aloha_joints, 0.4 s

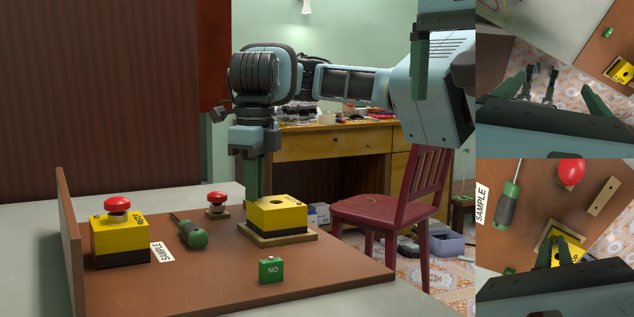R joints 4 94 36 124 96 -94 101, 387 -426 87, 0 0 -100, -90 -43 0, 14. L joints 150 1 -75 93 117 -103 99, 359 -69 275, 0 0 -100, 0 -100 0, 110. Torso joints 296. Base. Camera 936 244 312, -60 -78 -19, -79 61 -1
[2.616, 0.017, -1.306, 1.628, 2.048, -1.789, 1.726, 1.00, 0.078, 1.634, 0.632, 2.167, 1.680, -1.634, 1.757, 0.12, 0.296, 0.000, 0.000, 0.000]

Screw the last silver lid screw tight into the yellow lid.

[2.616, 0.017, -1.306, 1.628, 2.048, -1.789, 1.726, 1.00, 0.099, 1.634, 0.611, 2.167, 1.681, -1.632, 0.857, 0.12, 0.296, 0.000, 0.000, 0.000]
